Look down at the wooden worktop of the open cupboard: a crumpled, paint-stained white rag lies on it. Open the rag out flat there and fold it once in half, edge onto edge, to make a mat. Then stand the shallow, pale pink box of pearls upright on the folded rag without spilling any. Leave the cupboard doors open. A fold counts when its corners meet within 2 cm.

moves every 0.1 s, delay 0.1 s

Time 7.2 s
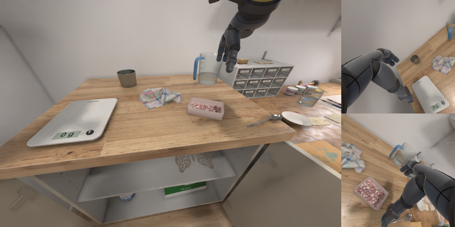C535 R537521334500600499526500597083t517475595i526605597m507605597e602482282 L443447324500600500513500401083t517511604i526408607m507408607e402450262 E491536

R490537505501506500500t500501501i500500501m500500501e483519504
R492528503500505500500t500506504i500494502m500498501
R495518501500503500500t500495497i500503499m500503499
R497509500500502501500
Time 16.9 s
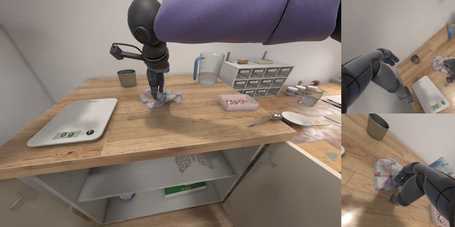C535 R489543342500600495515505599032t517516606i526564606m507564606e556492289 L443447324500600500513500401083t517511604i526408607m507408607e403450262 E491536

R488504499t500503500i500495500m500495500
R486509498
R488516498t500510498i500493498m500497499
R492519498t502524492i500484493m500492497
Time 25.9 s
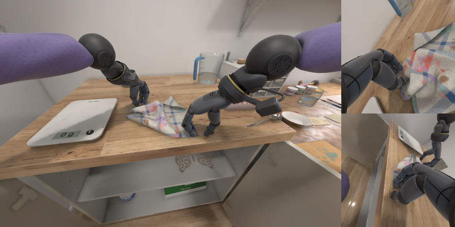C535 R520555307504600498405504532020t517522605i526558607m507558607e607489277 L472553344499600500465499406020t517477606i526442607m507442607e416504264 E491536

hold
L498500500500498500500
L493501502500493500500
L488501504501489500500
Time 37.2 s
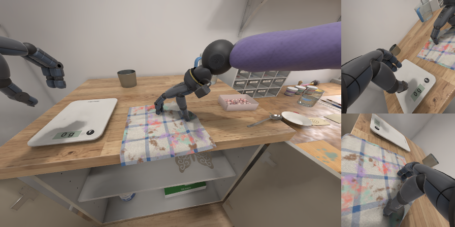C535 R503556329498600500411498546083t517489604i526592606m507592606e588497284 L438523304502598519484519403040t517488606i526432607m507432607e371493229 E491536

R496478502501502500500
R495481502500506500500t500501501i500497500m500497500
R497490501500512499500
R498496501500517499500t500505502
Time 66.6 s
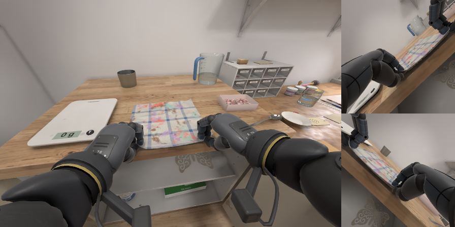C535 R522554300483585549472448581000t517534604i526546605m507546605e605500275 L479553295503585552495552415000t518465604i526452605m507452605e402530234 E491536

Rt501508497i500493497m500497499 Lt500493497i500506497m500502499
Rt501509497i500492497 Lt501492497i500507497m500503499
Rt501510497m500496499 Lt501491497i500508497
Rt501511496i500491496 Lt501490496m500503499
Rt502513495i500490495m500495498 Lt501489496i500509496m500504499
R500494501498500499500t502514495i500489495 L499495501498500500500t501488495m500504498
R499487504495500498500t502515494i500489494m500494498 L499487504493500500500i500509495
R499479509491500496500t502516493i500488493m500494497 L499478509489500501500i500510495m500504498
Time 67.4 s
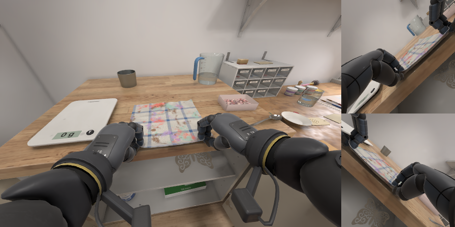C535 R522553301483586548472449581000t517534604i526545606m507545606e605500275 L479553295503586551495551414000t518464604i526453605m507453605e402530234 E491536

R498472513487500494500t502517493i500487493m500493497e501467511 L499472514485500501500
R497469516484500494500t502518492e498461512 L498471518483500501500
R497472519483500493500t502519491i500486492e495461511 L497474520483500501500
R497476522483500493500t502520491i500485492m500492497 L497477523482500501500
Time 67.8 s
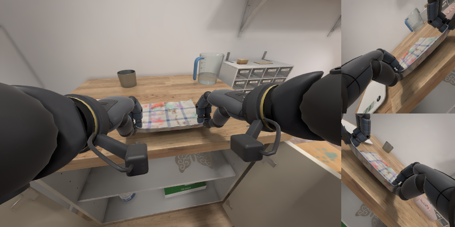C535 R521543306489594532469466589000t517534604i526545606m507545606e606487279 L479543300502595532494532406000t518464604i526453605m507453605e404524244 E491536

R496479525483500494500t503521490i500485491m500492496 L497480526482500501500
R495484527483501494500t503522490i500484491 L496484527482500500500t501488495e512476525
R495488527482500493500t503523489i500484490m500491496 L496489528482500500500
R495493527482500493500t503524488i500483490m500491495 L496494528482500501500
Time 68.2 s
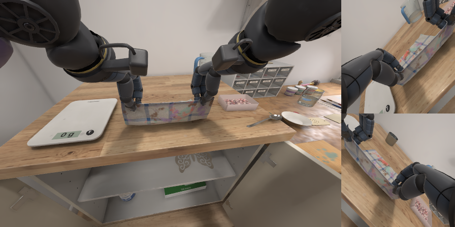C535 R520534317498600507467493594000t517535604i526544606m507545606e602474283 L477535311500600506494506400000t518464604i526453605m507453605e409514255 E491536

R495497527483500494500t503525487i500482489m500490495 L496498527483500501500
R494501528488500496500 L496501528488500500500
R494505529t504526486i500481488e478502508 L496506529
R495510529500500500500t504527486m500489495e482507506 L495511530
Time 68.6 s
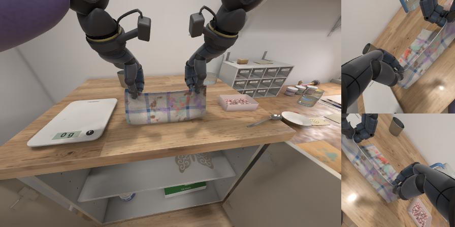C535 R518533329506598483467518593000t517535604i526544606m507544606e592470287 L476534323499598481493481402000t518464604i526453605m507453605e417507263 E491536

R495514529502500501500t504528485i500480487m500489494e481511506 L495515529502500500500
R496519527503500501500t504529484 L496519526503500500500t501486494i500511495m500505498
R496522523503500501500t504530483i500479486m500488494 L497522522504500500500t502483492i500513493m500506497
R497522518 L497522518t502479489i500515491m500508496
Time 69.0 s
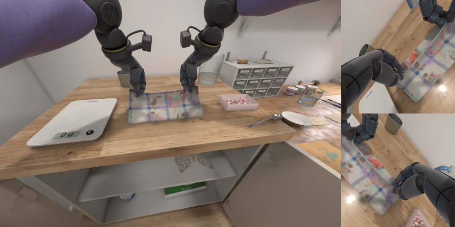C535 R517539341506598483467517593000t517535604i526544606m507544606e585473289 L475539334499598482493482402000t518464604i526453605m507453605e422505265 E491536

R497520514t504531482i500478485m500487493 L497520513t501485493i500512494m500505497
R498517510t505532481i500477484 L498518509t501488495i500509495m500504498
R499515506501501500500t505532480 L499516505
R499510503t505533480 L499510503
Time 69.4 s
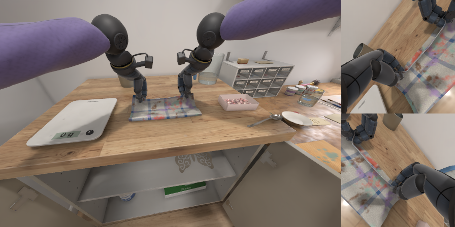C535 R516549349505599485467516593000t517535604i526544606m507544606e579480290 L474550343499599484493484401000t518463604i526453605m507453605e427506265 E491536

R500504500501500500500 L499503500501500500500
R500499499 L500499499
Ri500476484m500486493
hold
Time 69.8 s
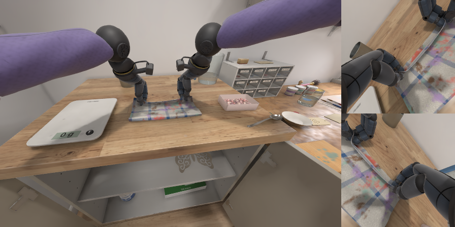C535 R515552350505599486467515593000t517535605i526544606m507544606e578482290 L473553344499599485493485401000t518463604i526453605m507453605e428507265 E491536

hold
Ri500476483m500486492
R500498498t505534479 L500498498
hold
R500498498
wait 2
R501499498t505533480 L500498497
R501498497t503525487i500483489m500491495 L500498496t501494497i500505497m500501499
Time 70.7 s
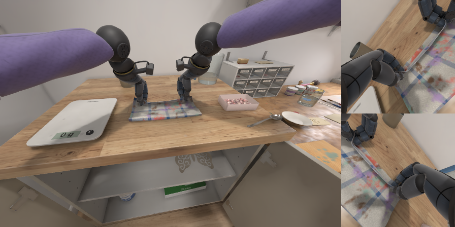C535 R515552350505599486467515593000t517535605i526544606m507544606e578482290 L473553344499599485493485401000t518463604i526453605m507453605e428507265 E491536

R500496499t500504497i500500497m500504499 L500497499t500504501i500497500m500495501
R499492502t500495501i500507500m500507500 L500495502t499511502i500492501m500492501
R498489503t499483501i500517500m500513500 L500492502t499516502i500488501m500488501
R500486502t500488502i500511501 L499491502t499511502i500493501m500493501
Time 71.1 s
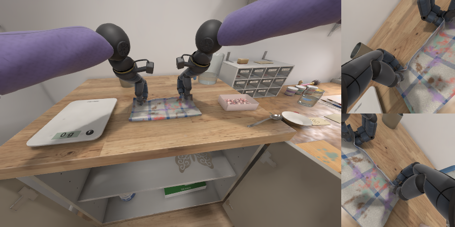C535 R515551351505599486467515593000t517534604i526548606m507548606e578481290 L473552344499599485493485401005t517469605i526448606m507448606e428507265 E491536

R503481499t500486500i500513500m500512500e502489501 L499488501t500509500i500493500m500493500
R505478497t500496500i500504500m500504500 L499484499t500505500
R508481497t500493500i500507500m500507500 L493477493t500504500i500496500m500496500
R510486497 L484471487e477492498
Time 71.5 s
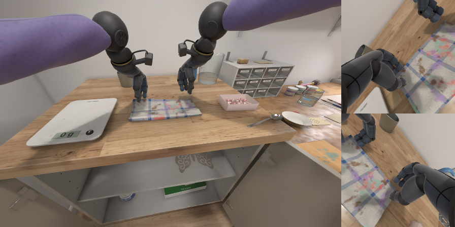C535 R517543351505599486467514593025t517520605i526561606m507561606e580477290 L473546344499599485493485401025t517480606i526440606m507440606e428505266 E491536

R512489497t500492500i500508500m500508500 L473470479
R513489497t500496500i500504500m500504500 L466472474
R517490497t500491500i500508500m500508500 L466475472
R520489497t500495500i500504500m500504500 L469477473t500503500i500497500m500497500
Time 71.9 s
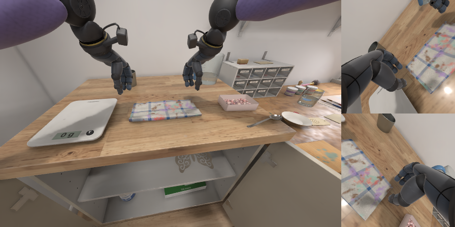C535 R522539350505599487467514593039t517513606i526568606m507568606e585474289 L461534336499599485493485401027t516481606i526438607m507438607e413504263 E491536

R523490496t500490500i500509500m500509500 L476481475501499500500
R523492496t500496500i500504500m500504500 L482485478502498500500t500505500i500496500m500496500
R521495497501502500500t500491500i500509500m500509500 L485487478502498500500i500496500m500496500
R518497498502505501500t500495500i500505500m500505500 L486487477503497500500t501505500i500496500m500496500
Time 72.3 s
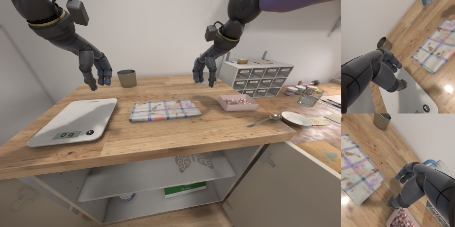C535 R532535349505599487468514594055t516505606i526575606m507575606e594472286 L451527326499599488495488401034t516485606i526435607m507435607e400504256 E491536

R517499498502506501500t500491500i500509500m500509500 L485487476503497500500t501505500i500496500m500496500
R519500498503505500500t500494500e513499494 L484486475503498500500t500505500i500496500m500496500
R522500497503506500500t500491499i500509500m500509500e514497493 L485485475504498500500t500505500i500495500m500495500
R524500497503506501500 L485486475504497501500t500504500i500495500m500495500
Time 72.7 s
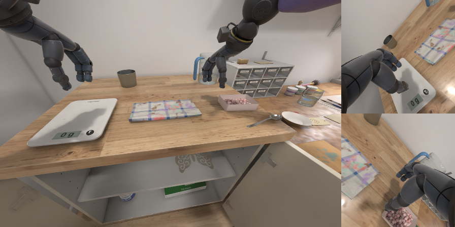C535 R540535348503599490475510596073t516496606i526584607m507584607e600472283 L444522316500600493499493400045t517490606i526430607m507430607e391504249 E491536

R526500497503506501500t500492498i500509499m500509499 L484486474503497501500t500505500i500495500m500495500
R526501497503506501500t500496499i500505499m500505499 L485487475503498500500t500505500i500495500m500495500
R525500497503506500500t500491496i500508497m500508497 L487488479503498500500t500505500i500496500m500496500
R524500497503506500500t500496498i500504498m500504498 L491491484502498500500
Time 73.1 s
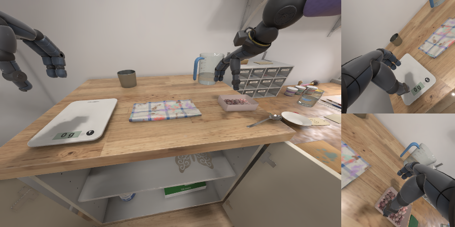C535 R551536348501600495484506599083t516488604i526593606m507593606e608472279 L437516306500600499503499400056t517495606i526424607m507424607e383503241 E491536

R525500498503506501500t499491495i500509495m500509495 L495495491
R525500498503506501500t500495497i500505497m500505497
R522501497502505500500t500492495i500508495m500508495 L500498499
R517500497501504500500
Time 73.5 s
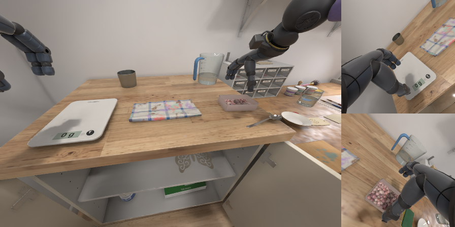C535 R562537347500600499493501600083t516480600i526601602m507601602e615474273 L435515303500600500504500400060t517498606i526422607m507422607e380502238 E491536

R509499498501502500500t500496497
R503499499
Re498497502
Le499497501
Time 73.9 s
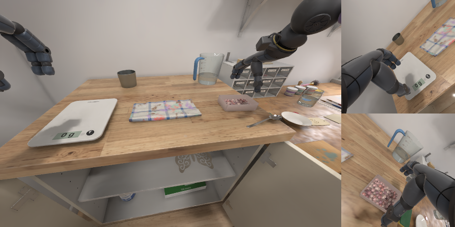C535 R566537347500600500496500600083t516476597i526605599m507605599e618474271 L435515303499600500504500400060t517498606i526422607m507422607e380502238 E491536

hold
hold
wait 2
L500500499
hold
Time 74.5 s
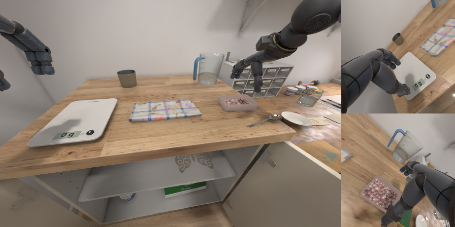C535 R565537347500600500496500600083t516476596i526605599m507605599e618473271 L435515303499600500504500400060t517498606i526422607m507422607e379501238 E491536

hold
hold
R500505499
R500513499500501501500t500501500i500499500m500499500
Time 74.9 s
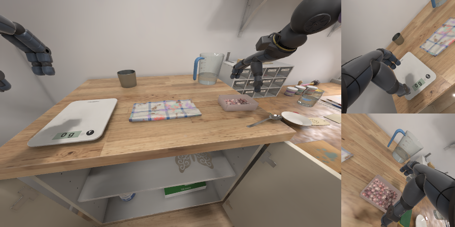C535 R565537347500600500496500600083t516476596i526605599m507605599e618473271 L435515303499600500504500400060t517498606i526422607m507422607e379501238 E491536

R500519499
R500521498t500503502i500497502m500497502
R500521498t500502501i500498501m500499501
R500519499t500504503i500496502m500498501
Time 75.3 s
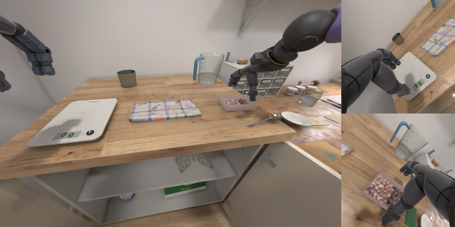C535 R565546346499600500496500600083t516477597i526603599m507603599e617477272 L435515303499600500504500400060t517498606i526422607m507422607e379501238 E491536

R500516499t500502502i500497502m500497502
R499512499t500501501i500499501m500499501
R499506499t500502501i500496502m500498501
R500501499t500501501i500499501m500499501
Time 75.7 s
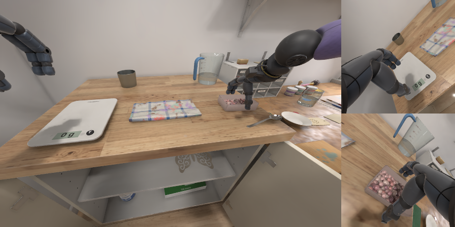C535 R565553346500600500496500600083t516480599i526601601m507601601e615480273 L435515303499600500504500400060t517498606i526422607m507422607e379501238 E491536

Rt500501500i500498501
Rt500499500i500496503m500496503
Rt500510505i500488505m500488505
Ri500488504m500488504
Rt500511504i500489502m500489502
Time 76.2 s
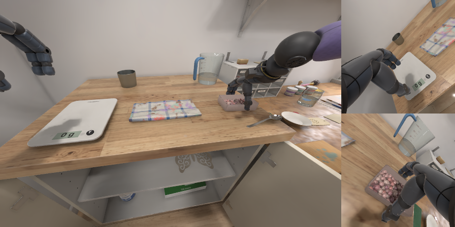C535 R565553347500600500496500600083t516482601i526596604m507596604e615481273 L435515303499600500504500400060t517498606i526422607m507422607e379501238 E491536

Rt501512502i500487500m500487500
Ri500489500m500489500
Rt500499499i500499500m500499500
Rt500499500i500499501
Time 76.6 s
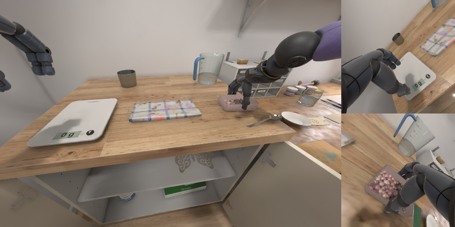C535 R565553347500600500497500600075t517493605i526584606m507584606e615481273 L435515303499600500504500400060t517498606i526422607m507422607e379501238 E491536

Rt500504502i500497501m500500501
Rt500507502i500494500m500498500
Ri500494500m500498500
Rt499512503i500489500m500493500
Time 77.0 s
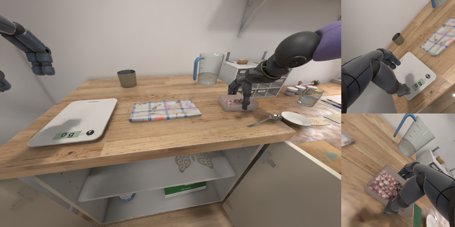C535 R565553347500600500497500600076t517492605i526583607m507583607e615481273 L435515303499600500504500400060t517498606i526422607m507422607e379501238 E491536

hold
Rm500493500
Rt500512503
hold
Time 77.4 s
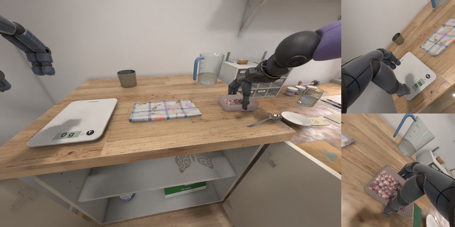C535 R565553347500600500497500600076t516491605i526582607m507582607e615481273 L435515303499600500504500400060t517498606i526422607m507422607e379501238 E491536

hold
R500492499
R499484498e501491500
R496477498501500500500
R491476498
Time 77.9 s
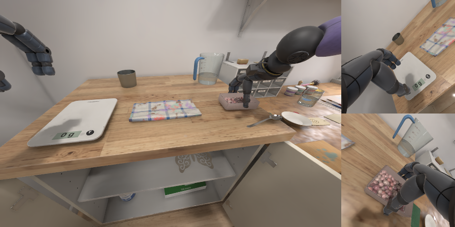C535 R565550346500600499497500600076t516491605i526582607m507582607e616479273 L435515303499600500504500400060t517498606i526422607m507422607e379501238 E491536

R485480497
R478486496500499500500
R472492496
R467496495500498500500
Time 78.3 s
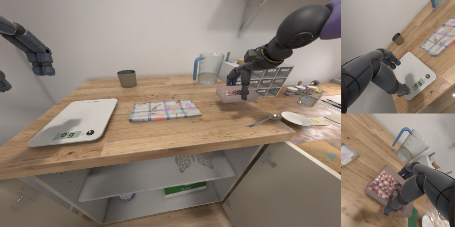C535 R559543346500600500496500600076t516491605i526582607m507582607e614476274 L435515303499600500504500400060t517498606i526422607m507422607e379501238 E491536

R464499494500498500500e479499515
R464499494500498499500
R464498495501498499500
R464498494501498500500
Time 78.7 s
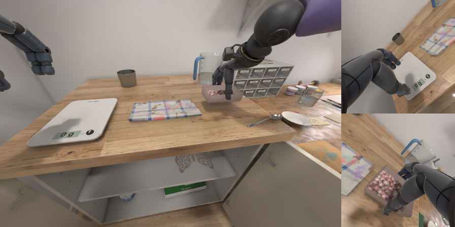C535 R544542344500600500493500600076t516491605i526582607m507582607e606476280 L435515303499600500504500400060t517498606i526422607m507422607e379501238 E491536

R465499494
R464498495500498500500e472501512
R464498495e471500511
R465498494500499500500e471501510
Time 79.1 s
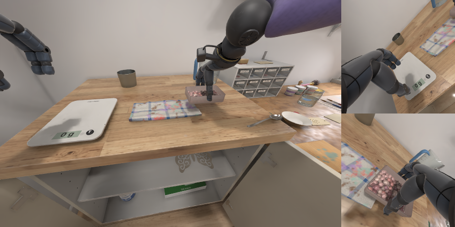C535 R528542343500600500491500600076t516491605i526582607m507582607e595477286 L435515303500600500504500400060t517498606i526422607m507422607e380501238 E491536

R465499494500498500500e471503509
R465499495e470503508
R465499495500498500500e470503506
R467499494e470503505
